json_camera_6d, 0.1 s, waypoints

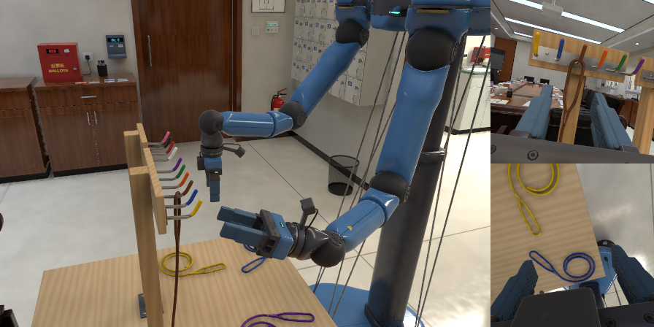R -103 85 1184, -1 92 40, -20 -39 90, 94. L -35 111 706, -91 -29 -29, -16 -40 90, 47. Base. Camera 773, 2 -92 -40
{"right": {"position": [-0.103, 0.085, 1.184], "rotation": [-0.980, 0.066, -0.187, -0.198, -0.394, 0.897], "gripper": 0.094}, "left": {"position": [-0.035, 0.111, 0.706], "rotation": [0.379, -0.871, -0.312, -0.163, -0.395, 0.904], "gripper": 0.047}, "base": [0.000, 0.000, 0.000]}

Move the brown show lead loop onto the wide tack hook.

{"done": true}
